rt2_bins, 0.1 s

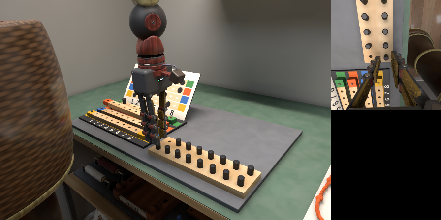R 283 -281 74, 0 0 -100, -97 26 0, 26. Camera -222 -580 386, 81 43 -39, 45 -89 -6

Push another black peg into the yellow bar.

0 128 128 123 128 128 128 204
